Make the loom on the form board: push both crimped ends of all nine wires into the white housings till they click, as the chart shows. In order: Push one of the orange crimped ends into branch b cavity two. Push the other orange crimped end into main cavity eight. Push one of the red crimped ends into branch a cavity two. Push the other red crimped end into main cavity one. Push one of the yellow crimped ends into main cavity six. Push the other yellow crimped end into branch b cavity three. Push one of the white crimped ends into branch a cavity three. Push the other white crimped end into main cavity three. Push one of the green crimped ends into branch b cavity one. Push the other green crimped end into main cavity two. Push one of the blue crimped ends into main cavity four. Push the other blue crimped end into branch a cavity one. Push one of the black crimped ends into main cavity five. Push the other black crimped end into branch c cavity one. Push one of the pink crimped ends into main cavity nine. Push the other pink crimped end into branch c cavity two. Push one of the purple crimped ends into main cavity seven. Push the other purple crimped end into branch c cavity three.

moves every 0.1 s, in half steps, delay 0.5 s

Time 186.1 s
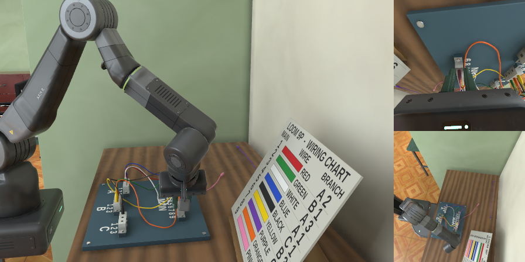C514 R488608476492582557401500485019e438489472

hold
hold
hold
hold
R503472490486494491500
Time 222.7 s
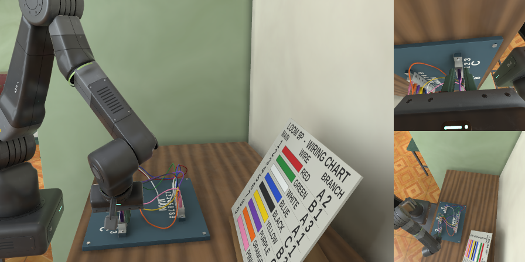C514 R453608457491582557401500485019e422481460

hold
R503476488497504496500
R508452475495508491506
R515434474495506491500
R525426481498504495515
R537424493501502498500
R541424502504498502524
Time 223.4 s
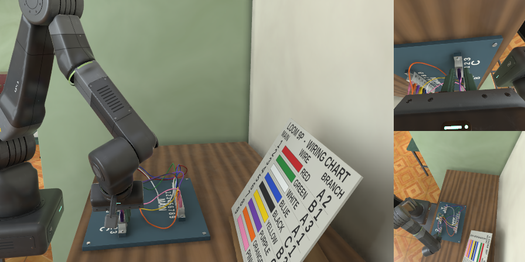C514 R453607457492582556401500485019e421480461

R546422507502496505500
R547422509502494505507
R542430509504494506500
R534444508
R520468505501498503500
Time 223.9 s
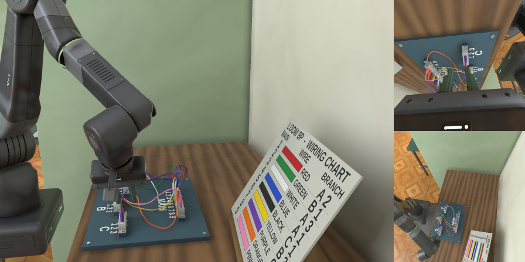C514 R460588451498583555401505489042e412474466

hold
hold
hold
hold
hold
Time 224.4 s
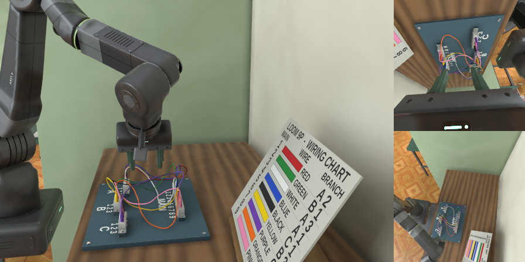C514 R471570453492582556401501485050e412473469

hold
hold
hold
hold
hold
